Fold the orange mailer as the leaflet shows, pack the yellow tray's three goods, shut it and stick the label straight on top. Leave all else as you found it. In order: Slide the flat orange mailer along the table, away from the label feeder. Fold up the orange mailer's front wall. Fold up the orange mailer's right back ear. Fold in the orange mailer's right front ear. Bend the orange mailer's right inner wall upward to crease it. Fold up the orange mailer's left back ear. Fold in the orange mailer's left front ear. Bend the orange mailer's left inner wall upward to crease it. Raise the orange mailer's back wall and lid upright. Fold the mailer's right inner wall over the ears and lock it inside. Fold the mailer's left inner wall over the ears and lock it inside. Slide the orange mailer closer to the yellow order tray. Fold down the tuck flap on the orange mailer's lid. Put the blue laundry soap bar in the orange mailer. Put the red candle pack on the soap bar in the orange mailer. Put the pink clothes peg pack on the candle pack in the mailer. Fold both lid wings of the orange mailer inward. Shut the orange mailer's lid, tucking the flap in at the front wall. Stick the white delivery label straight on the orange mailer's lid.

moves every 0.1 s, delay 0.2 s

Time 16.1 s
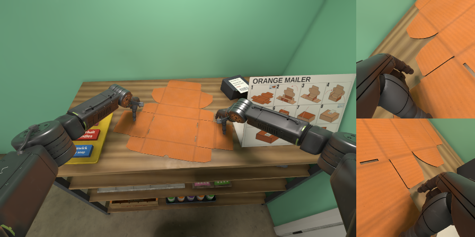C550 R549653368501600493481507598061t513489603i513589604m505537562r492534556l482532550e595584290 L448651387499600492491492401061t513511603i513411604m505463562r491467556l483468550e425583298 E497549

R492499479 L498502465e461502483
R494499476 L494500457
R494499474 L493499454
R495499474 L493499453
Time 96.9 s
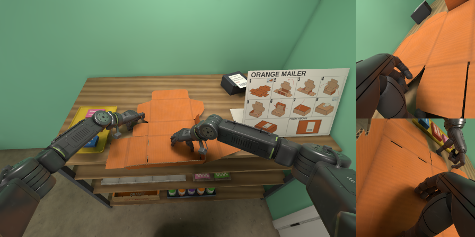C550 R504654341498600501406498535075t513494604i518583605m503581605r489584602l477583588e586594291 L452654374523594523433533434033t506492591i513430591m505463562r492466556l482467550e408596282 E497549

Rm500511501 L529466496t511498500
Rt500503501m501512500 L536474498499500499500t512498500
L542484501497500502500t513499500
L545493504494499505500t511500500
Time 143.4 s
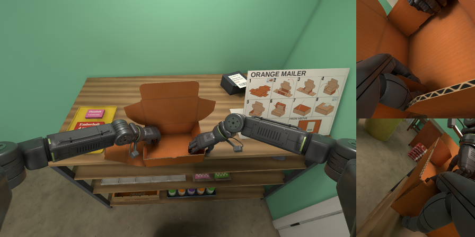C550 R524651332494600499401493490044t513525605i518581605m503583605r490581602l477563591e598584288 L473653347499598518412508452000t511466603i517455605m503457605r489458602l477460592e400582285 E497549

Rt499503500
Rt499503500
Rt500504500
Rt500504500
Rt500504500
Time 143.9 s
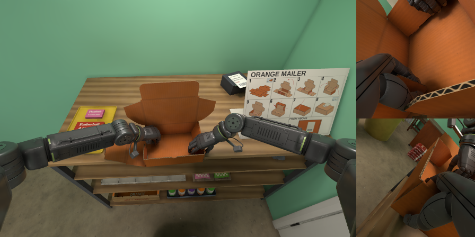C550 R524651332493600499401493490041t512529605i518581605m503583605r490581602l477563591e598584288 L473653347499598518412508452000t511466603i517455605m503457605r489458602l477460592e400582285 E497549

Rt501506498i500496501m500498500r500499500l499510501
Rt502519491i500488501m500494500r500497500l500515499
Rt504530483i500481500m500490500r500495501
Rt504531481i499481499m500490500r500494501
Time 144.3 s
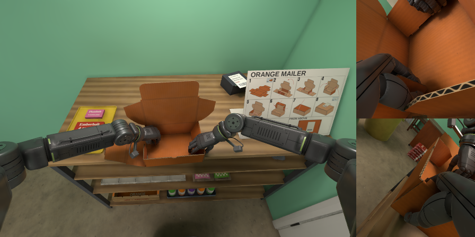C550 R524651332494600499401494490034t513532604i518577606m503581605r490580602l477572592e598584288 L473653347499598518412508452000t511466603i517455605m503457605r489458602l477460592e400582285 E497549

Rt504529483i499485499m500492500r500495500l500500501
Rt503530482i500487498m500493499r500496500l500495502 Lt499474486i499522487r501504498
Rt503532482i500487498m500494499r500496499
Ri500486497m500495499r500495500l500499500
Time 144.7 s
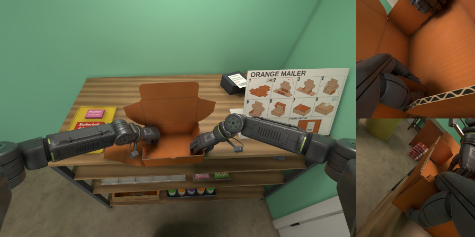C550 R524651332495600499401495490018t514538602i517567606m503570605r490574602l477576591e598584288 L473653347499598518412508452000t511466603i517456605m503458605r490459601l477460592e400582285 E497549

Rt503531481r500495500 Lt500473486r500502499
Rr500495500
Rm500499500r500495499l499503499
Rr500500499
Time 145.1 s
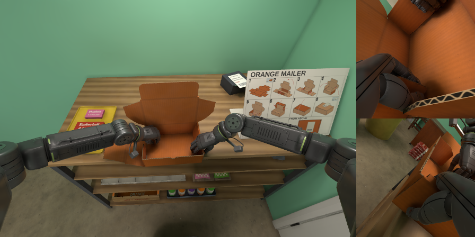C550 R524651332495600499401495490015t514539603i518566606m503567604r490568602l478572592e598584288 L473654347499598518412508452000t510467603i517456604m503458605r489460601l477460592e400582285 E497549

Ri499488498r500503500
hold
Rt502530481r500500501 Lt502472485i500521488r501501500
Rr500497500
hold
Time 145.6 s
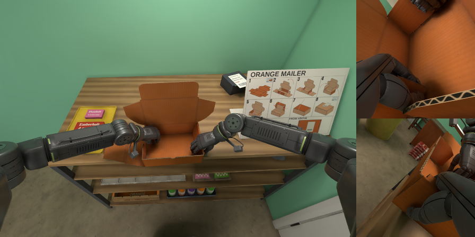C550 R524651332495600499401495490015t514539603i517566606m503567605r490569602l477573592e598584288 L473654347499598518412508452000t510467603i517456604m503458605r489459601l477460592e400582285 E497549

Ri500488498m501499500r500501500
Rr500503500
Rl500502499
Rr500499500
Rr500496500
